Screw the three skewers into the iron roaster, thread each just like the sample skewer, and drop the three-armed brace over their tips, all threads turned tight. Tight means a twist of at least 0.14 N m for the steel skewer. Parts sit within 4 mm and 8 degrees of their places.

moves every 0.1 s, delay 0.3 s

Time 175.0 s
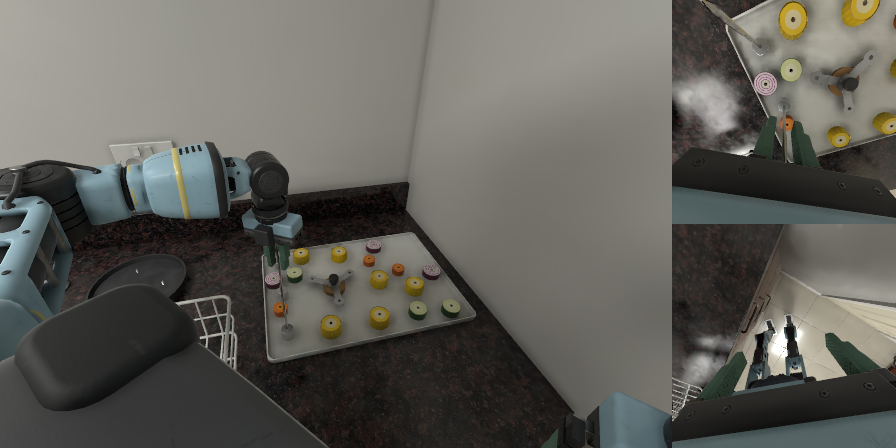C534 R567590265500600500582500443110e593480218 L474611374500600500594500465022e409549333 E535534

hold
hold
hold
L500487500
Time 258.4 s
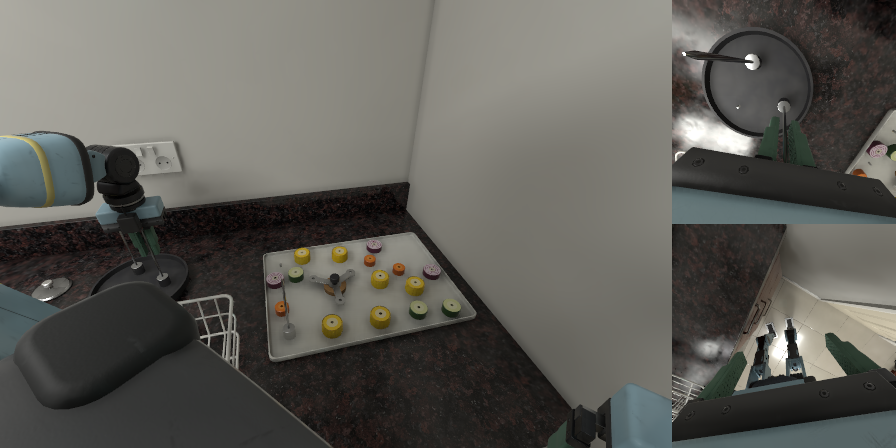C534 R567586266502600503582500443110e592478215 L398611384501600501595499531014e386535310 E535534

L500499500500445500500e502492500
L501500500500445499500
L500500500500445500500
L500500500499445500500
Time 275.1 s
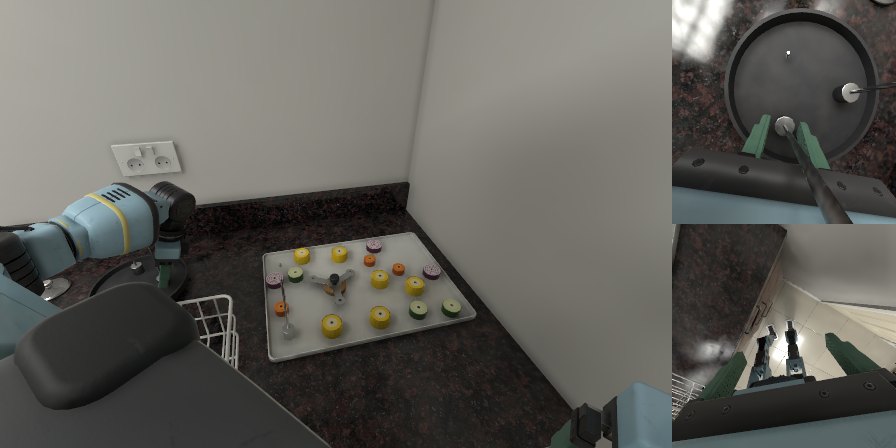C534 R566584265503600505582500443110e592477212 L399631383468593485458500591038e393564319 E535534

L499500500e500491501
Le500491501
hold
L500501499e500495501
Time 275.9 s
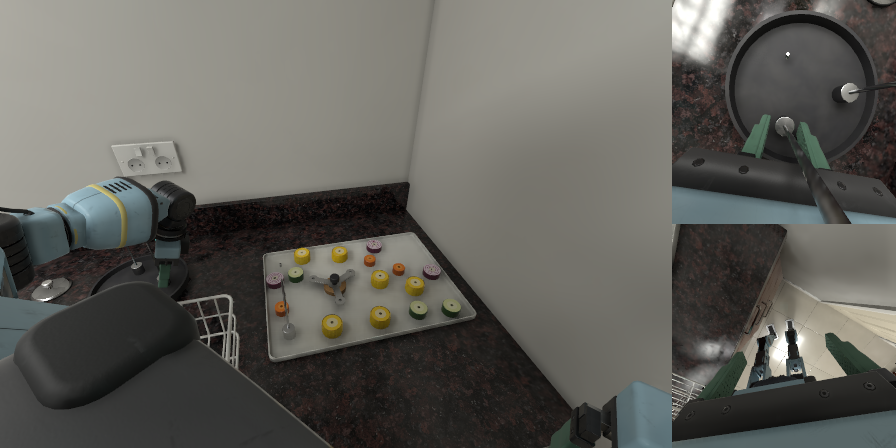C534 R566584265503600505582500443110e592477212 L399631383467593485458500591038e393558320 E535534

L500500500
Le501496502
hold
L500499500
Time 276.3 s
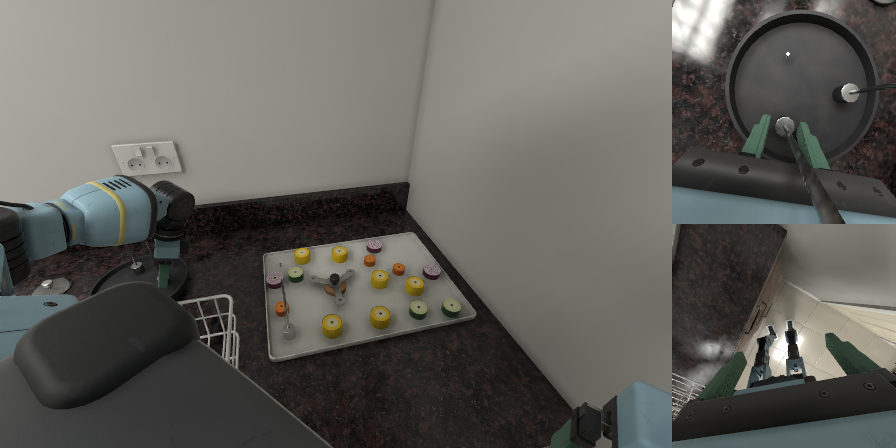C534 R567584266503600505582500443110e592477213 L399631383468594485458500591038e394557321 E535534

Le501495502
hold
L501500500
Le502496502
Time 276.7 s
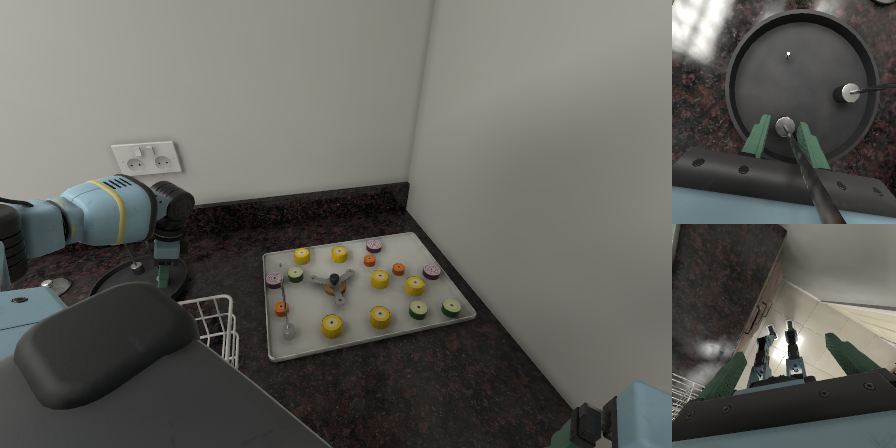C534 R567584266503600505582500443110e592477212 L399631383468594485458500591038e394555321 E535534

hold
L501500501
L500501499499500500500e502496502
L501490498
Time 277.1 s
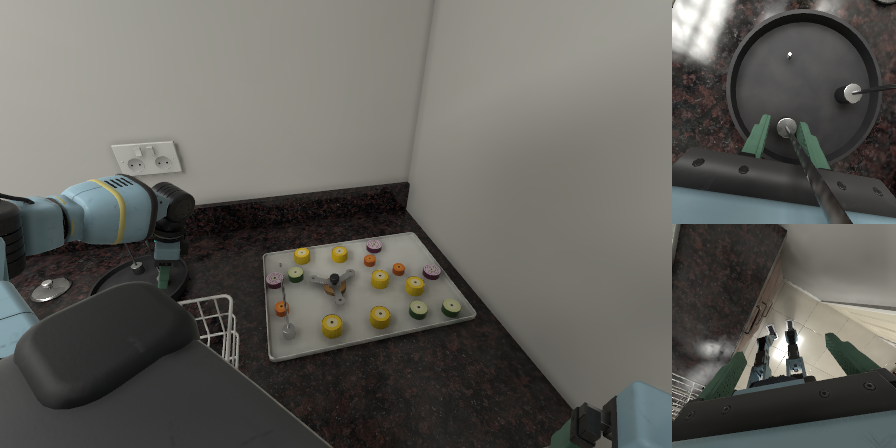C534 R567584266503600505582500443110e592477213 L399631383468594486458500591038e394553321 E535534

L502475498
L501461497
L500450499
L499445500
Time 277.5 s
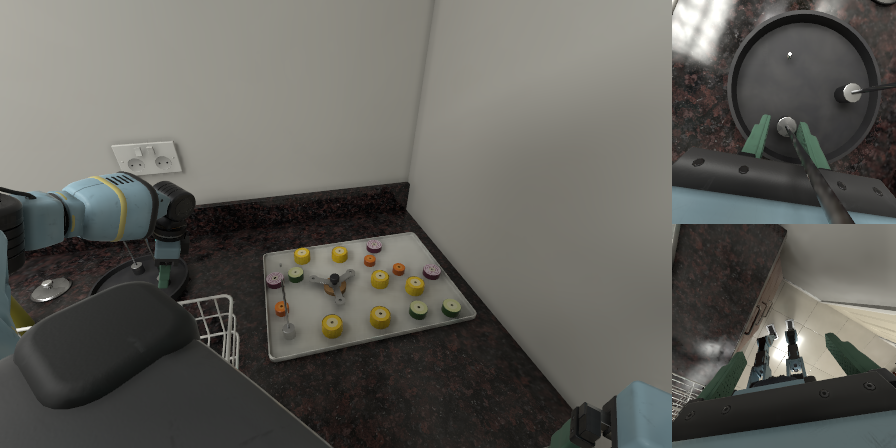C534 R567584266503600505582500443110e592477212 L399628382468594485459500591038e393552320 E535534

L499445500
L500445500
L500446499
L501462499500499500500
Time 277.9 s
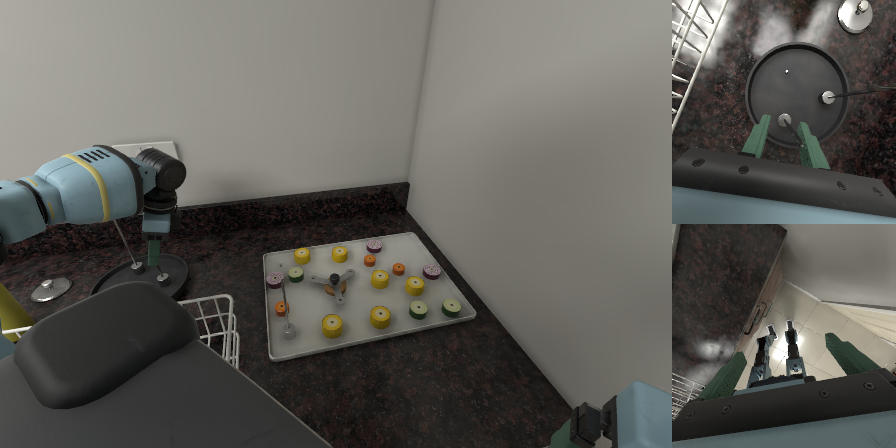C534 R567584266503600505582500443110e592477213 L400603382468594485458500591038e390549317 E535534

L504482499500498500500
L505493499500498500500
L506496498500498500500
L507497498e501495501
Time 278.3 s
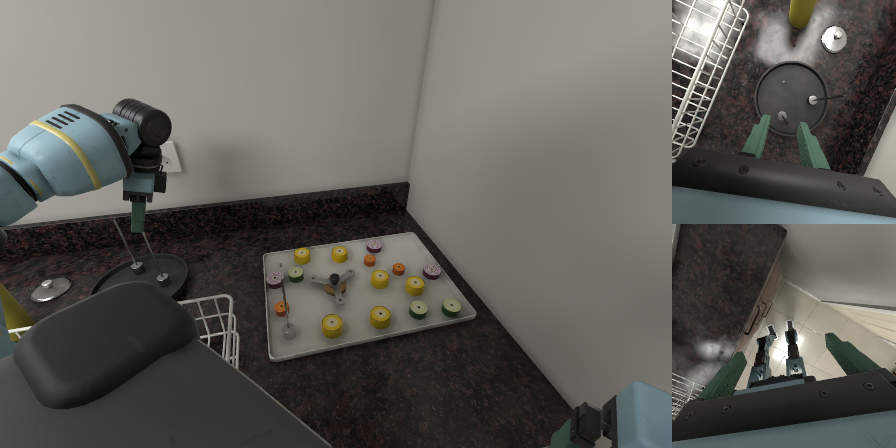C534 R567584266503600505582500443110e592477213 L400587382469594485457500590038e391548318 E535534

L507496499500499499500e501492501
L507494498500498499500e501491500
L506494497500497499500e500491500
L506493497500497499500e500492499
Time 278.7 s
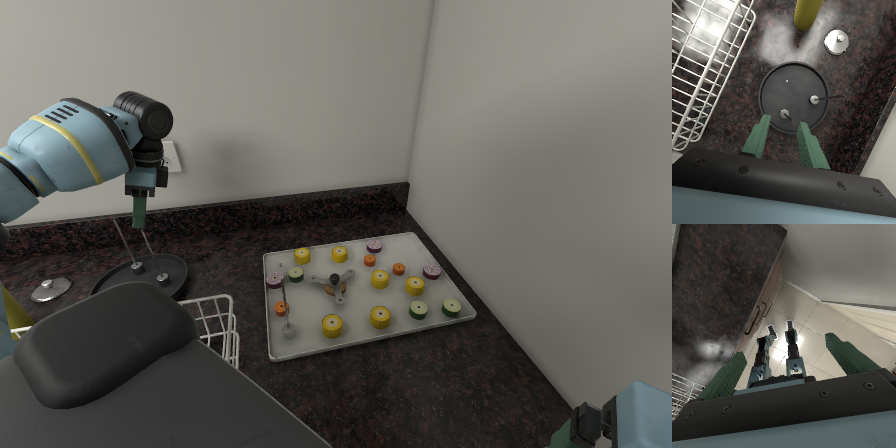C534 R567584266503600505582500443110e592477213 L403585381469594485455500589038e391546318 E535534

L505493497500497499500e500493500
L506495497500497499500e500495500
L518498492501492498500e500497500
L534500486502486497500
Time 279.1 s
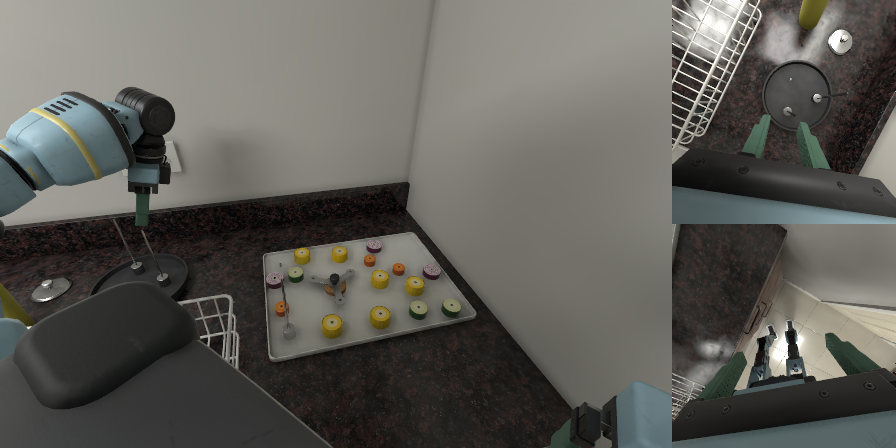C534 R567584266503600505582500443110e592477213 L405583380471594484452500588038e391543318 E535534

L542500482503483496500
L544501481504481495500
L543501482504481495500e500504500
L543501482503481496500e501503501
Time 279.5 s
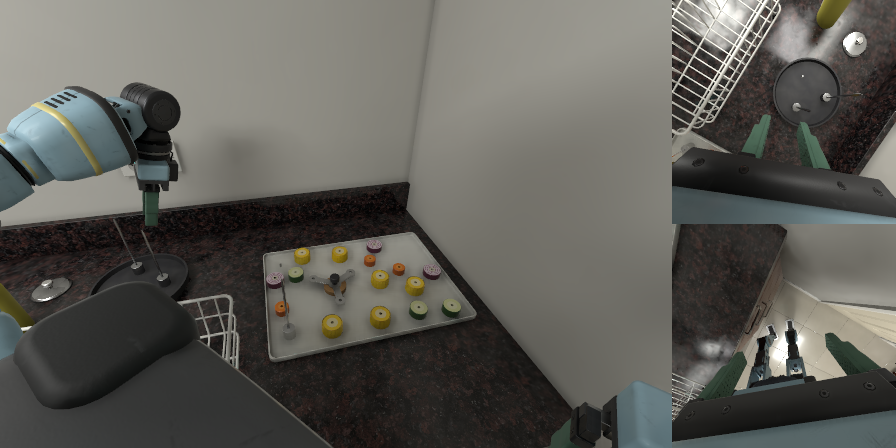C534 R567584266503600505582500443110e592477213 L415582376477596482439500579038e391543318 E535534

L544501481504481496500e502503502
L544500481505482496500e503500502
Re500500500 L544500482505482496500e504497504
L544501482504481496500
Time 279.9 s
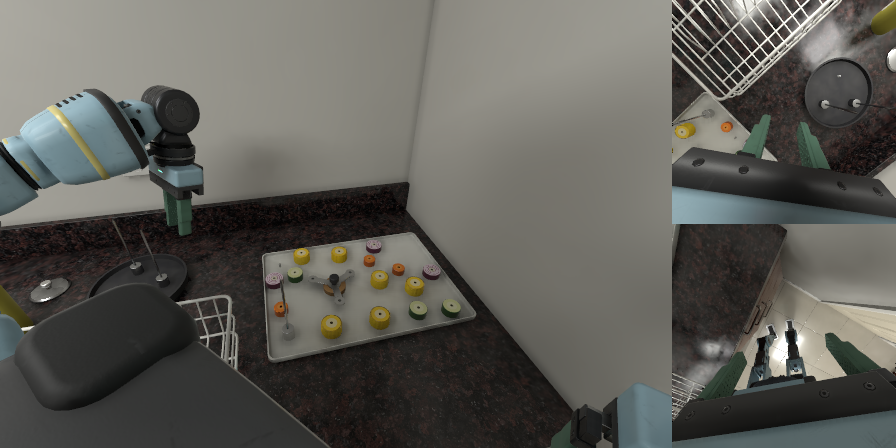C534 R566583265503600504582500443110e592477212 L433582367487598484419499559038e391543318 E535534

L544502481504481497500
L544501482505481498500
L545501482506482498500
L545501482505482498500
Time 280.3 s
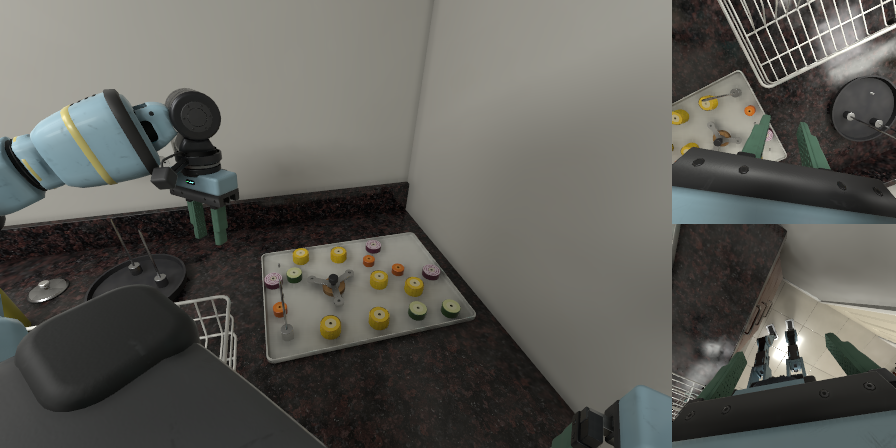C534 R566583265503600505582500443110e592477211 L452582359496599489406500535038e394540320 E535534

L540506483505483498500
L535512486504485499500
L523516491502491499500
L510517496501496499500
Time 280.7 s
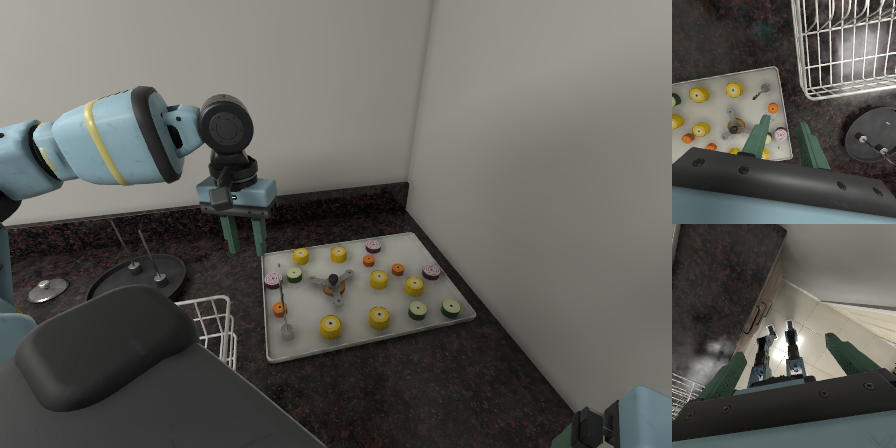C534 R566583265503600505582500443110e592477211 L471583351499600497400500508038e400533325 E535534

L502512499
L500505500
hold
hold
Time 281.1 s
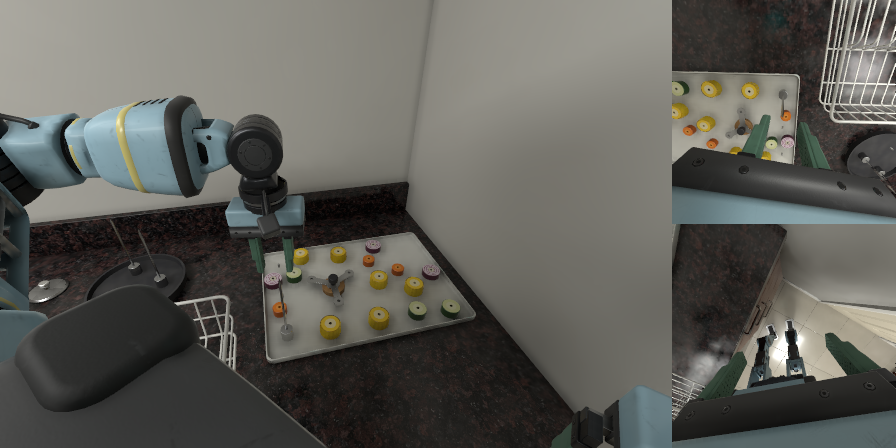C534 R566583265503600505582500443110e592477211 L479590347500600500400500496038e404532328 E535534

hold
hold
hold
hold
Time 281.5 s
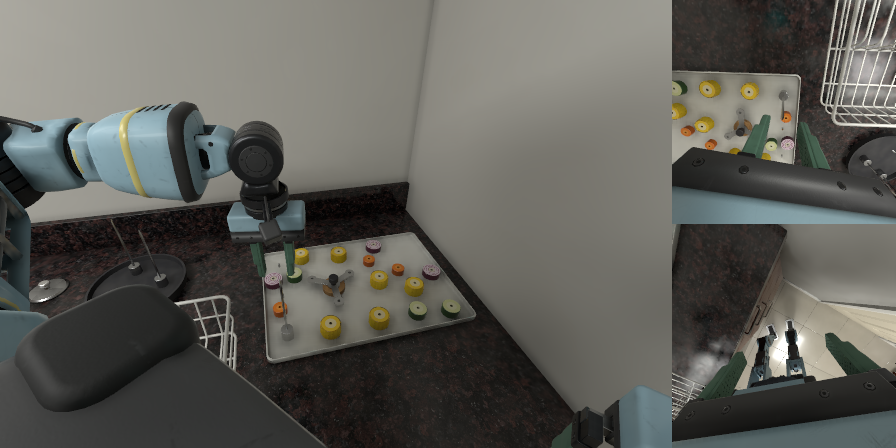C534 R566583265503600505582500443110e592477211 L480590347501600500400501496038e404532328 E535534

L501500500
L502500501
hold
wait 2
L500514500500500500484e501510502
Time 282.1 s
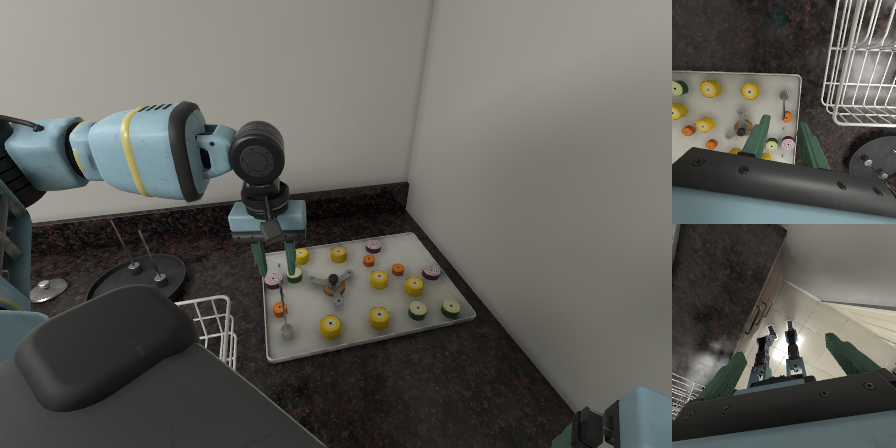C534 R566583265503600505582500443110e592477211 L480590348501600500400501496038e405532328 E535534

L501529499e501515503
L500538499
L500540500
L501531500
L500520500e501510502
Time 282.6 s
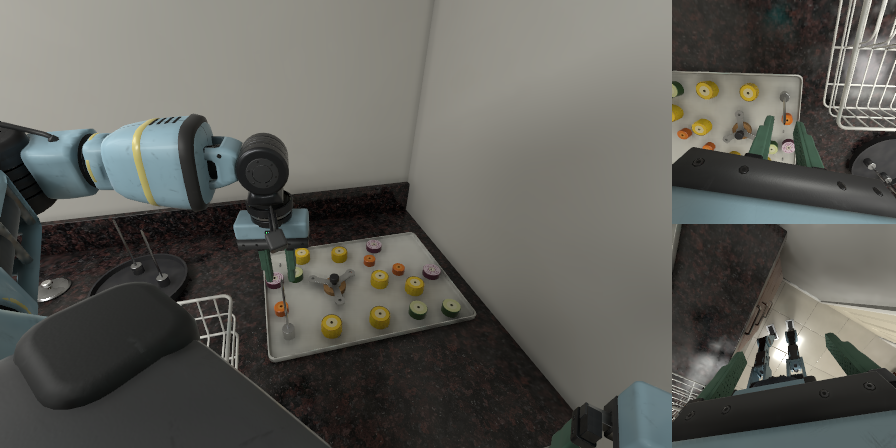C534 R567584266503600505582500443110e592477213 L481599349501600500400501496022e406537330 E535534

L500510500
hold
hold
L500500500
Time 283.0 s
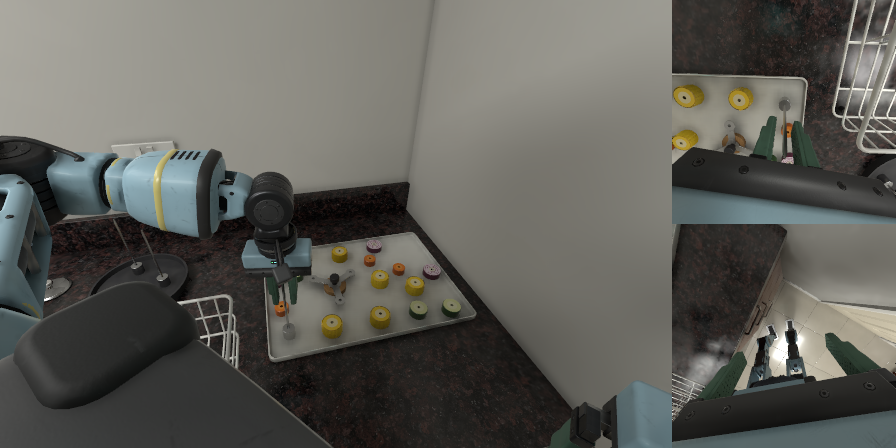C534 R567584266503600505582500443110e592477213 L481612348500600500400500496022e407541331 E535534

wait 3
L499500499
hold
L500500500
hold
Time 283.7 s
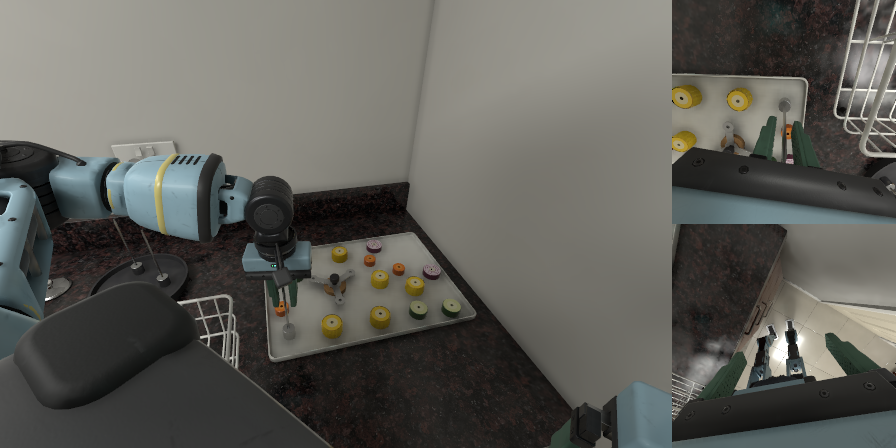C534 R567584266503600505582500443110e592477213 L481612348501600500400501496022e406541331 E535534

hold
L500500500500500500478
hold
hold
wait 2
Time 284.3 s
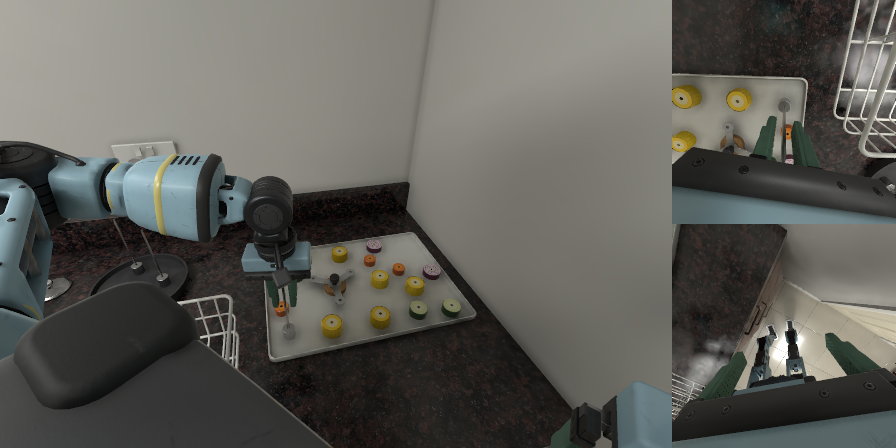C534 R567584266503600505582500443110e592477213 L481612348501600500400501496013e406541331 E535534

hold
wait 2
L500487500
L499475501500499500500
L492470505500497500500
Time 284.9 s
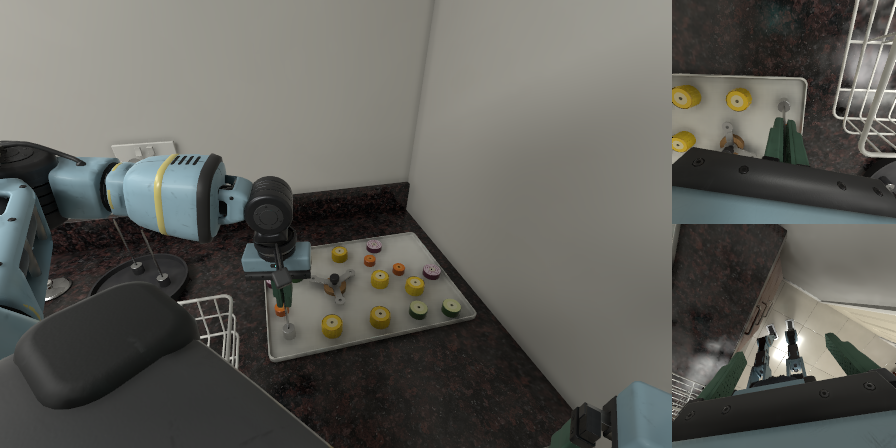C534 R567584266503600505582500443110e592477212 L481611348500600500400500496004e407541331 E535534

L484471510500493500500
L473481516500488500500
L463491522500483500500
L457496522500481500500
